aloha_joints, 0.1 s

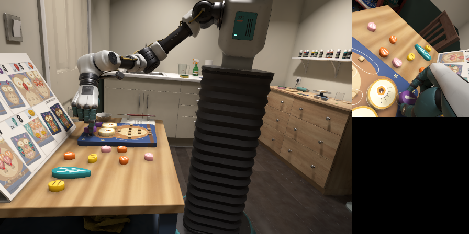R joints 9 46 82 65 -62 -35, 459 -474 49, 0 0 -100, 91 42 0, 13, tips 15 27 125, 15 64 126, 7 45 63, -11 43 56, -22 42 51. Torso joints 454. Base. Camera 1057 -88 305, -95 -16 -28, -20 98 9
[0.151, 0.797, 1.434, 1.138, -1.073, -0.618, 0.13, 0.015, 0.027, 0.125, 0.015, 0.064, 0.126, 0.007, 0.045, 0.063, -0.011, 0.043, 0.056, -0.022, 0.042, 0.051, 0.454, 0.000, 0.000, 0.000]

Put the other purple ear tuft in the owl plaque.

[0.173, 0.778, 1.398, 1.145, -1.086, -0.672, 0.00, 0.016, 0.036, 0.123, 0.016, 0.055, 0.123, 0.007, 0.045, 0.063, -0.010, 0.043, 0.056, -0.022, 0.042, 0.051, 0.454, 0.000, 0.000, 0.000]
